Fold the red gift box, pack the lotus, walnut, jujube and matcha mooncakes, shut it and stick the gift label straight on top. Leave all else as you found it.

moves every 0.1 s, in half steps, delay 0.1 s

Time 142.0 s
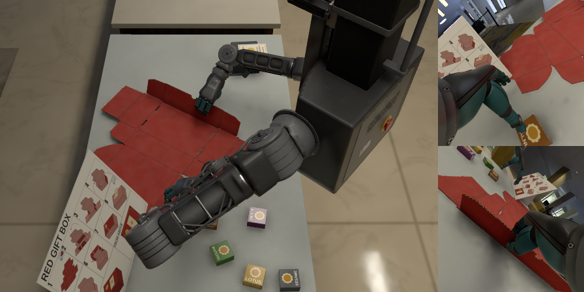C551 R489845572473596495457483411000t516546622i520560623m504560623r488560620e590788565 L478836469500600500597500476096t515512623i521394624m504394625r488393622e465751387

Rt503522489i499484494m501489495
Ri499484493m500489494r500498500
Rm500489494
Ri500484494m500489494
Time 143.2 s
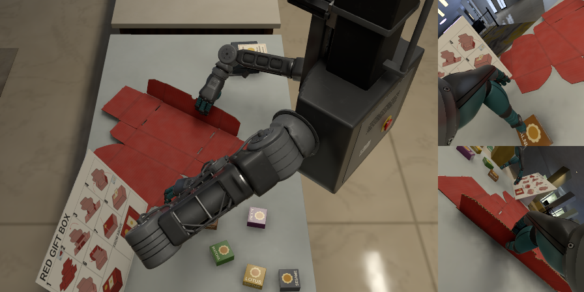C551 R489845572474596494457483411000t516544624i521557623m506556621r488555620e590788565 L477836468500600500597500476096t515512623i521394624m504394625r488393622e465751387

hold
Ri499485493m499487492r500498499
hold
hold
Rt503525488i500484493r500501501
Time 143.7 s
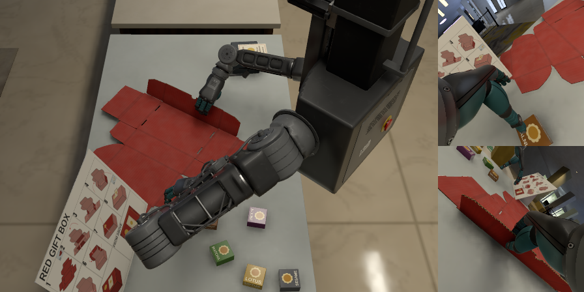C551 R489845572474596495457483411000t516544624i520557623m505556621r488555620e590788565 L478836468500600500597500476096t515512623i521394624m504394625r488393622e465751387

hold
Ri501485493r500498500
Rr500499500
hold
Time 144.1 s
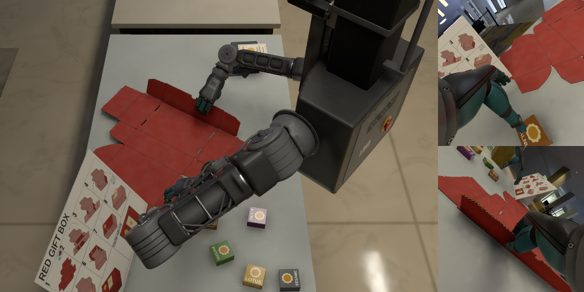C551 R489845572474596495457483411000t515544624i519556623m504555621r488555621e590788565 L478836468500600500597500476096t515512623i521394624m504394625r488393622e465751387

Ri500484492r500505502
Ri500485493r500502500
hold
Rr500497499
Rr500496499
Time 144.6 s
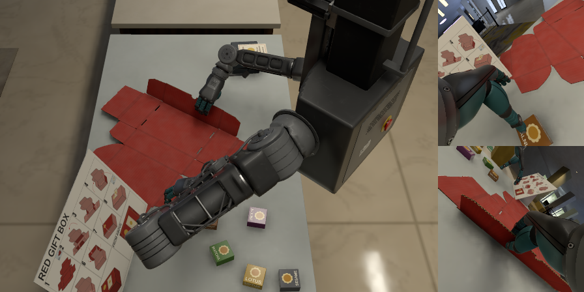C551 R489845572473596495457483411000t516544624i521556623m504555621r488557621e590788565 L477836468500600500597500476096t515512623i521394624m504394625r488393622e465751387

hold
Rr500501500
Ri499483491r500506502
Ri499484492r500502501
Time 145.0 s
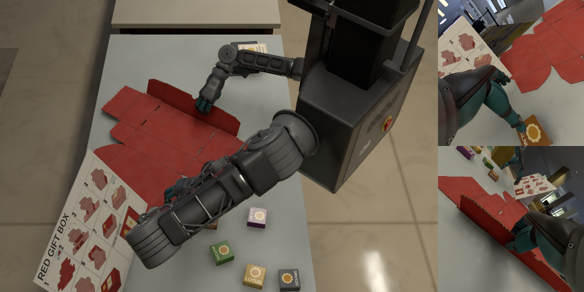C551 R489845572473596494457483411000t516544624i521556623m504555621r488555621e590788565 L478836468500600500597500476096t515512623i521394624m504394625r488393622e465751387

Rm501489493r500498499
hold
hold
hold
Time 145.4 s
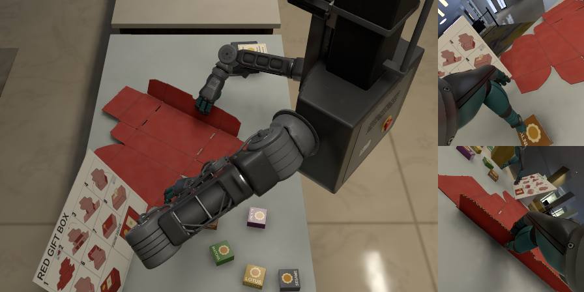C551 R489845572473596495457483411000t518543624i523556623m506555620r488555620e590788565 L478836468500600500597500476096t515512623i521394624m504394625r488393622e465751387

hold
hold
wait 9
Rt501527487i497484491m498490494
hold
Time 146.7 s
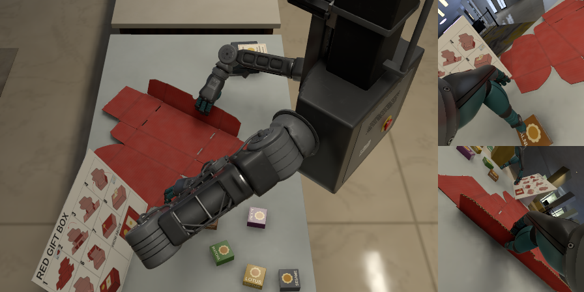C551 R489845572473596495457483411000t518543624i523556623m507555620r488555620e590788565 L477836468500600500597500476096t515512623i521394624m504394625r488393622e465751387

hold
hold
hold
hold
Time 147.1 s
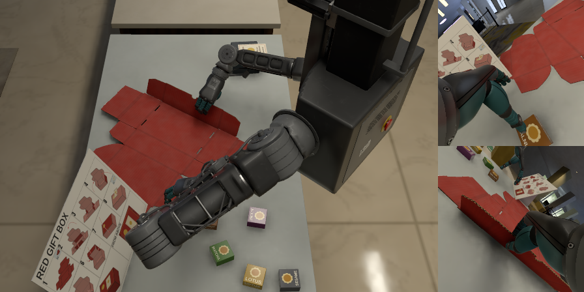C551 R489845572473596495457483411000t515543624i517555622m503555620r488555620e590788565 L478836468500600500597500476096t515512623i521394624m504394625r488393622e465751387

hold
hold
hold
hold
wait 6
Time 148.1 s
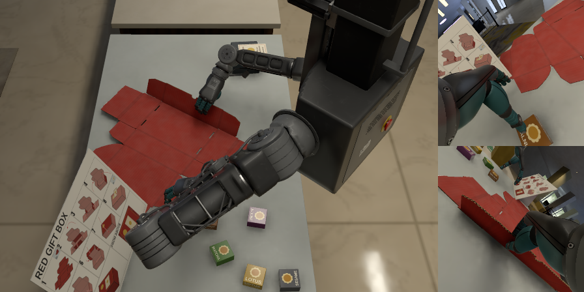C551 R489845572473596494457483411000t515543624i517555622m503555620r488555620e590788565 L478836468500600500597500476096t515512623i521394624m504394625r488393622e465751387

hold
hold
hold
Rt502526487
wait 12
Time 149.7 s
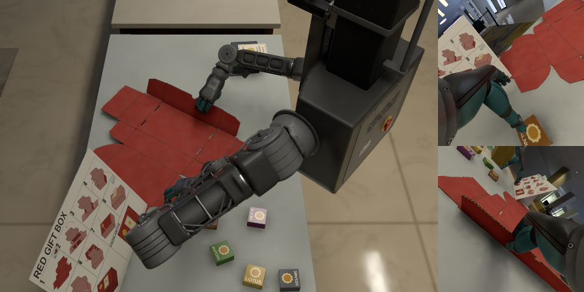C551 R489845572473596495457483411000t515543624i517555622m503555620r488555620e590788565 L478836468500600500597500476096t515512623i521394624m504394625r488393622e465751387

hold
hold
hold
hold
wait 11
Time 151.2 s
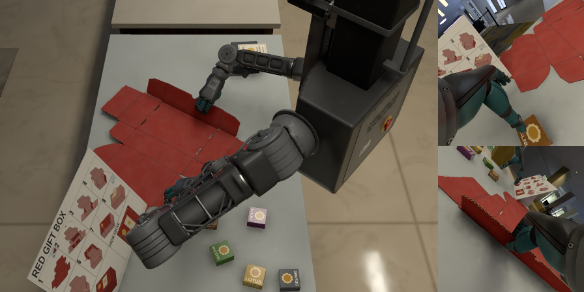C551 R489845572473596494457483411000t515543624i517555622m503555620r488555620e590788565 L478836468500600500597500476096t515512623i521394624m504394625r488393622e465751387

hold
hold
hold
hold
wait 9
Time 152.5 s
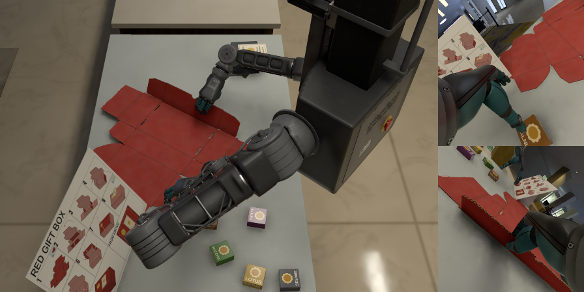C551 R489845572473596494457483411000t515543624i517555622m503555620r488555620e590788565 L478836468500600500597500476096t515512623i521394624m504394625r488393622e465751387

hold
hold
hold
hold
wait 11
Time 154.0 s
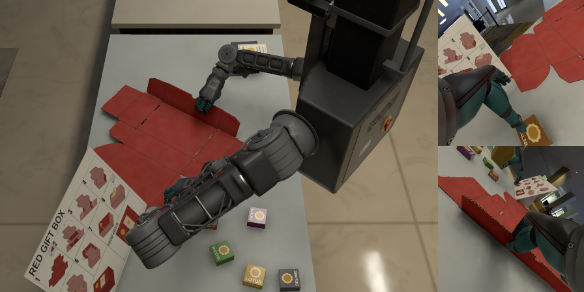C551 R489845572473596494457483411000t515543624i517555622m503555620r488555620e590788565 L478836468500600500597500476096t515512623i521394624m504394625r488393622e465751387

hold
hold
hold
hold
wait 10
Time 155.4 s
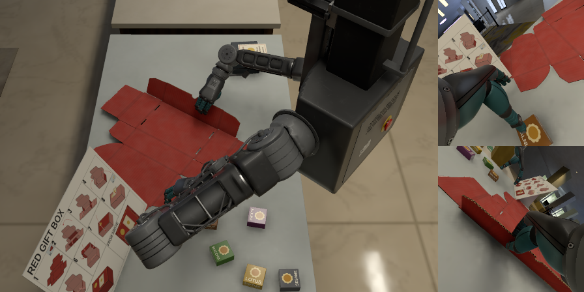C551 R489845572473596494457483411000t515543624i517555622m503555620r488555620e590788565 L478836468500600500597500476096t515512623i521394624m504394625r488393622e465751387

hold
hold
hold
hold
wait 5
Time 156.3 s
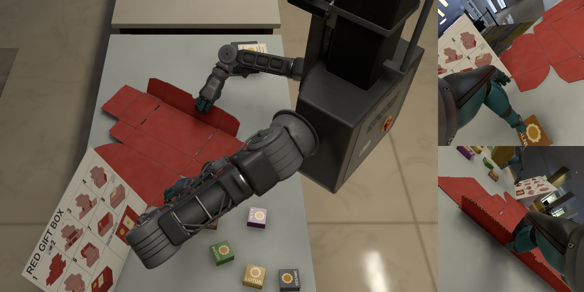C551 R489845572473596494457483411000t515543624i517555622m503555620r488555620e590788565 L478836468500600500597500476096t515512623i521394624m504394625r488393622e465751387

hold
hold
hold
hold
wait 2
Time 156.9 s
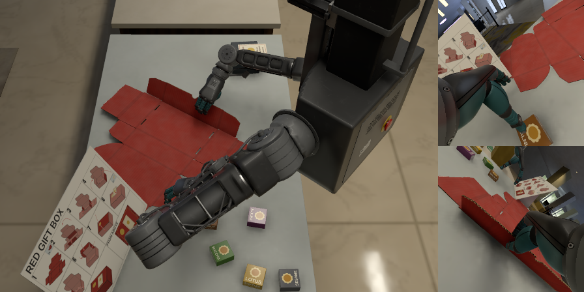C551 R489845572473596494457483411000t515543624i517555622m503555620r488555620e590788565 L477836468500600500597500476096t515512623i521394624m504394625r488393622e465751387

hold
hold
hold
hold
hold
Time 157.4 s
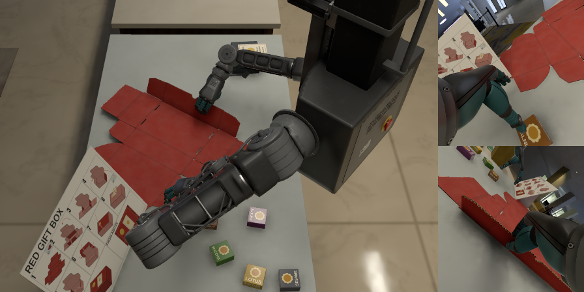C551 R489845572473596494457483411000t515543624i517555622m503555620r488555620e590788565 L477836468500600500597500476096t515512623i521394624m504394625r488393622e465751387

hold
hold
hold
hold
hold
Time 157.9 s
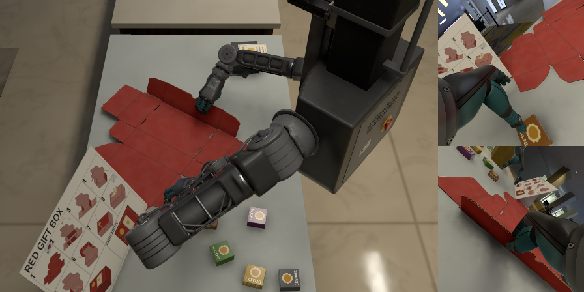C551 R489845572473596494457483411000t515543624i517555622m503555620r488555620e590788565 L477836468500600500597500476096t515512623i521394624m504394625r488393622e465751387

hold
hold
hold
hold
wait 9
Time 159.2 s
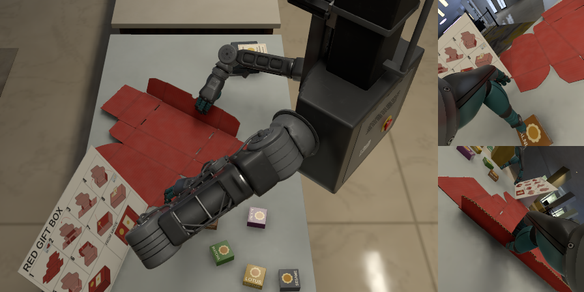C551 R489845572473596494457483411000t515543624i517555622m503555620r488555620e590788565 L477836468500600500597500476096t515512623i521394624m504394625r488393622e465751387

hold
hold
hold
hold
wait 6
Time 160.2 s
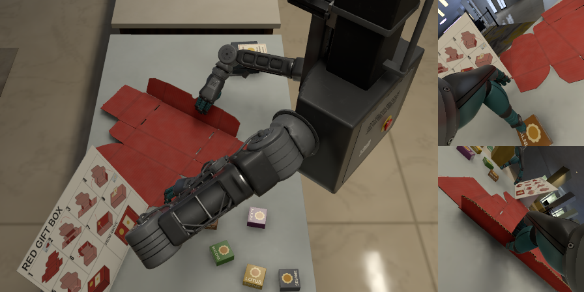C551 R489845572473596494457483411000t515543624i517555622m503555620r488555620e590788565 L477836468500600500597500476096t515512623i521394624m504394625r488393622e465751387

hold
hold
hold
hold
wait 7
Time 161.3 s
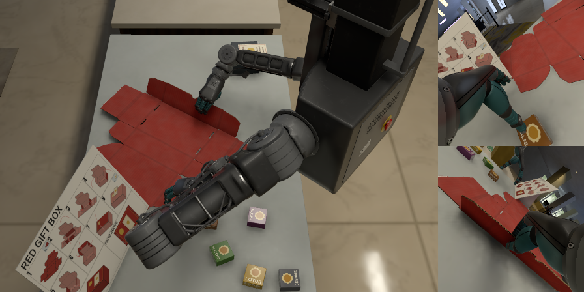C551 R489845572473596494457483411000t515543624i517555622m503555620r488555620e590788565 L477836468500600500597500476096t515512623i521394624m504394625r488393622e465751387

hold
hold
hold
hold
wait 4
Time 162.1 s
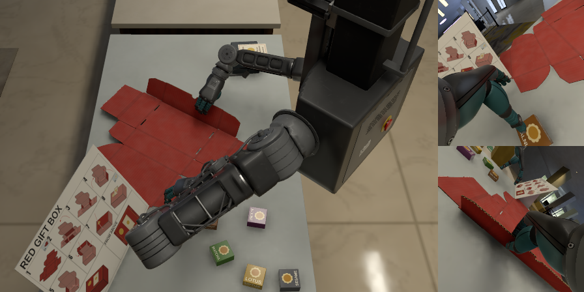C551 R489845572473596494457483411000t515543624i517555622m503555620r488555620e590788565 L477836468500600500597500476096t515512623i521394624m504394625r488393622e465751387

hold
hold
hold
hold
hold
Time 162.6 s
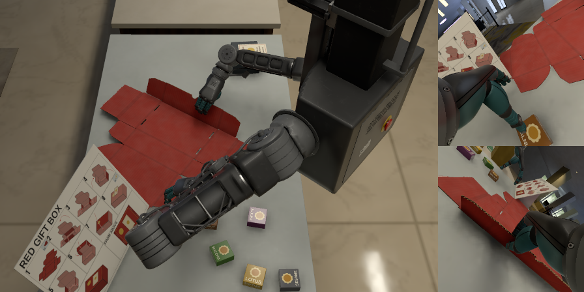C551 R489845572473596494457483411000t515543624i517555622m503555620r488555620e590788565 L477836468500600500597500476096t515512623i521394624m504394625r488393622e465751387

hold
hold
hold
hold
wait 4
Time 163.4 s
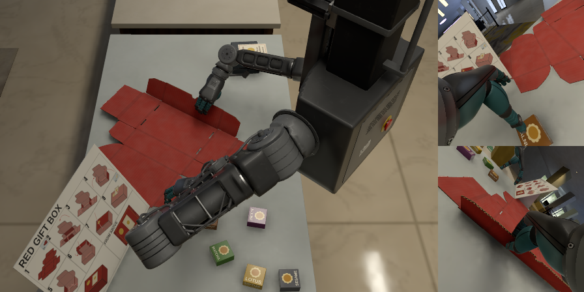C551 R489845572473596494457483411000t515543624i517555622m503555620r488555620e590788565 L477836468500600500597500476096t515512623i521394624m504394625r488393622e465751387

hold
hold
hold
hold
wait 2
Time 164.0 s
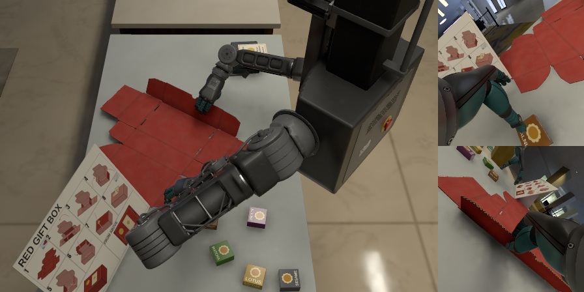C551 R489845572473596494457483411000t515543624i517555622m503555620r488555620e590788565 L477836468500600500597500476096t515512623i521394624m504394625r488393622e465751387

hold
hold
hold
hold
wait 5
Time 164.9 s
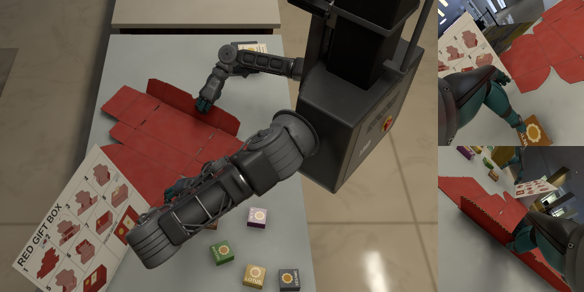C551 R489845572473596494457483411000t515543624i517555622m503555620r488555620e590788565 L478836468500600500597500476096t515512623i521394624m504394625r488393622e465751387

hold
hold
hold
hold
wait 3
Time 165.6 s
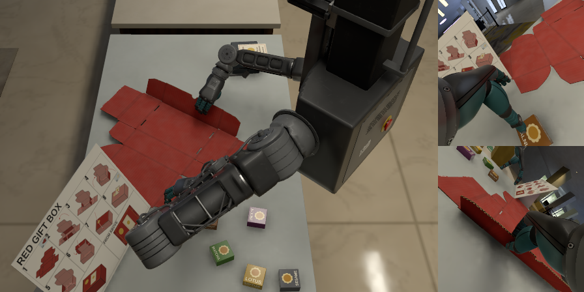C551 R489845572473596494457483411000t515543624i517555622m503555620r488555620e590788565 L478836468500600500597500476096t515512623i521394624m504394625r488393622e465751387

hold
hold
hold
hold
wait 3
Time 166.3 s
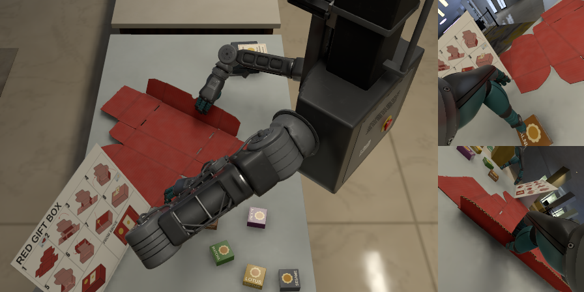C551 R489845572473596494457483411000t515543624i517555621m503555620r488555620e590788565 L477836468500600500597500476096t515512623i521394624m504394625r488393622e465751387

hold
hold
hold
hold
hold
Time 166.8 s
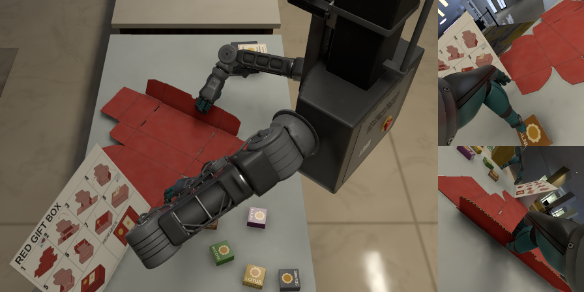C551 R489845572473596495457483411000t515543624i517555621m503555620r488555620e590788565 L478836468500600500597500476096t515512623i521394624m504394625r488393622e465751387

hold
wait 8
R499500501
R497500500499498499500
R494500500
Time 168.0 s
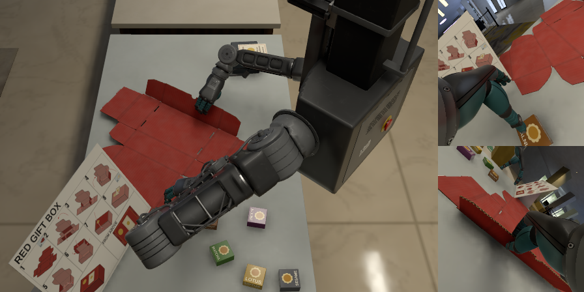C551 R489845572473596494457483411000t515543624i517555621m503555620r488555620e590788565 L477836468500600500597500476096t515512623i521394624m504394625r488393622e465751387

R494500500500498500500
R494500500
R496500499500498500500
R493500499
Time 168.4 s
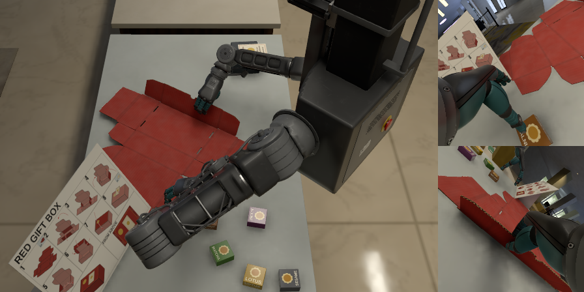C551 R488845572474596494459483410000t515543624i517555621m503554620r488555620e588787565 L478836469500600500597500476096t515512623i521394624m504394625r488393622e465751387

R493500499500498500500
R493500499500496500500t501527487
R493500499
R493500499500498500500
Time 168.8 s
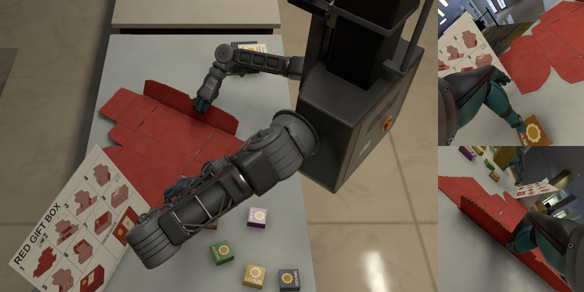C551 R487845572474596494460483410000t515543624i517555621m503554620r488555620e586786565 L478836469500600500597500476096t515512623i521394624m504394625r488393622e465751387

R493498499500498500500
R493498499500496500500
R492500500
R492502500500498500500
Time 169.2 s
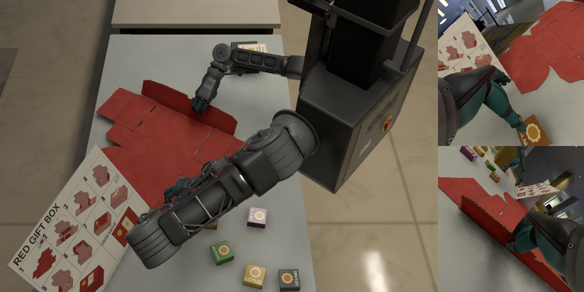C551 R485845572474596493463483409000t515543624i517555621m503554620r488555620e583785565 L478836469500600500597500476096t515512623i521394624m504394625r488393622e465751387

R493500499500496500500
R493500499
R491500497500496500500
R493500499
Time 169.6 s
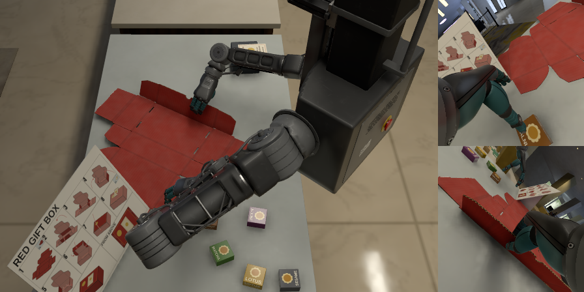C551 R484845572474596492465483408000t515543624i517555621m503554620r488555620e581784565 L478836469500600500597500476096t515512623i521394624m504394625r488393622e465751387

R493500499500498500500
R493500499500498500500
R491500497499496499500
R491500497
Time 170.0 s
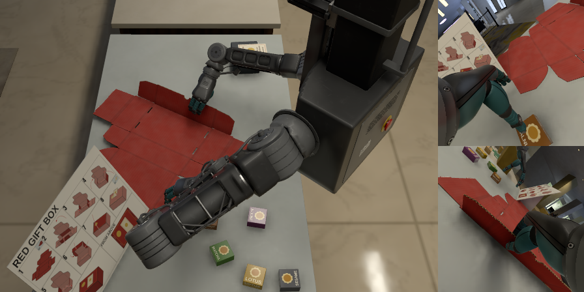C551 R483845572474596492466483407000t515543624i517555621m503554620r488555620e578782565 L478836469500600500597500476096t515512623i521394624m504394625r488393622e465751387

R492500500500496500500
R494500500
R493500499500496500500
R491500497
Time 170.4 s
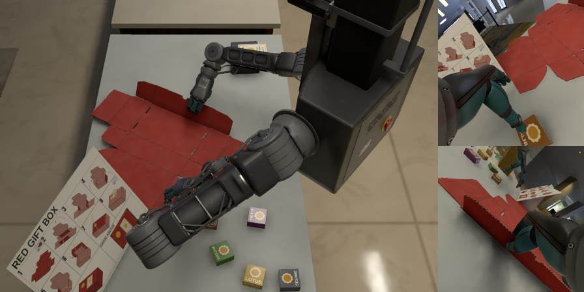C551 R481845572475596491469483406000t515543624i517555621m503554620r488555620e575781565 L478836469500600500597500476096t515512623i521394624m504394625r488393622e465751387

R491500497499498501500
R493500499499498501500
R494500500500496500500
R492500500
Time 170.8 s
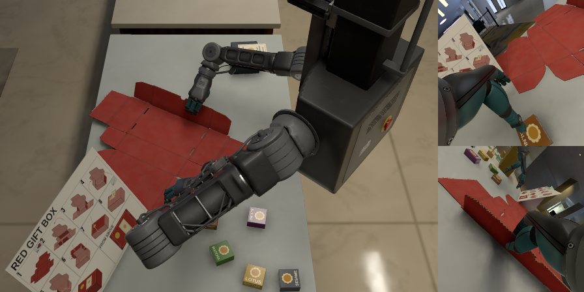C551 R479845571475596490471483406000t515543624i517555621m503554620r488555620e572779565 L477835468500600500597500476096t515512623i521394624m504394625r488393622e465751387

R493500499500498500500
R493500499500498500500
R496502499500496500500
R493500499
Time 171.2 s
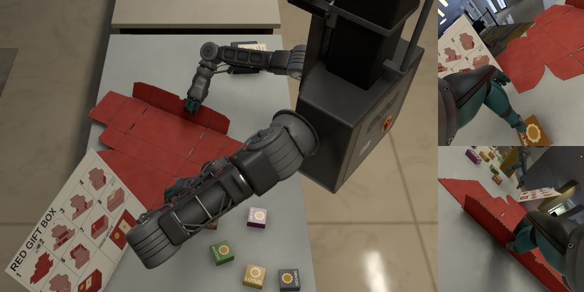C551 R478845572475596490473483405000t515543624i517555621m503554620r488555620e570777564 L478836469500600500597500476096t515512623i521394624m504394625r488393622e465751387

R493500499500498500500
R493500499500498500500
R496500499
hold
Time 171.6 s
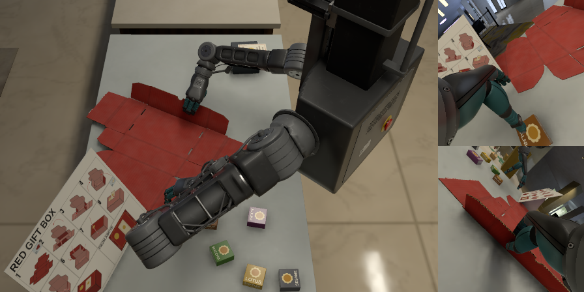C551 R477845572475596490474483405000t515543624i517555621m503554620r488555620e567775564 L478836469500600500597500476096t515512623i521394624m504394625r488393622e465751387

hold
hold
hold
hold
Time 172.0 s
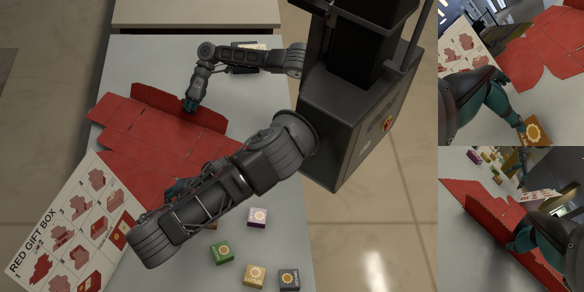C551 R477845571475596490475483405000t515543624i517555621m503554620r488555620e566775564 L478836469500600500597500476096t515512623i521394624m504394625r488393622e465751387

hold
hold
hold
hold
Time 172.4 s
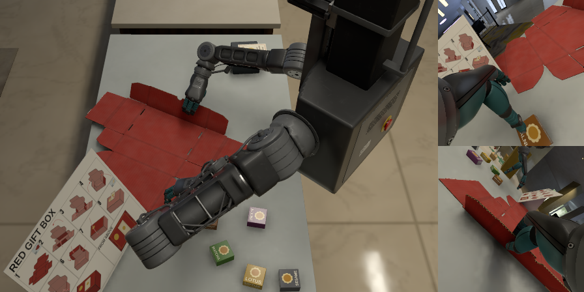C551 R477845571475596490475483405000t515543624i517555621m503554620r488555620e566775564 L477836468500600500597500476096t515512623i521394624m504394625r488393622e465751387

hold
hold
hold
hold
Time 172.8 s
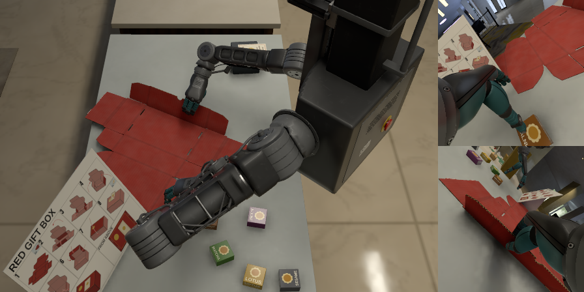C551 R477845571475596489475483405000t515543624i517555621m503554620r488555620e566775564 L477835468500600500597500476096t515512623i521394624m504394625r488393622e465751387

hold
hold
hold
hold
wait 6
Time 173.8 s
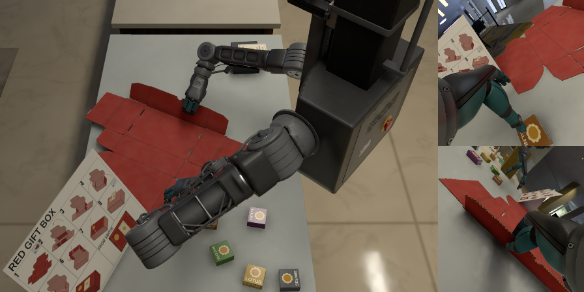C551 R477845571475596489475483405000t515543624i517555621m503554620r488555620e566775564 L477835468500600500597500476096t515512623i521394624m504394625r488393622e465751387

hold
hold
hold
hold
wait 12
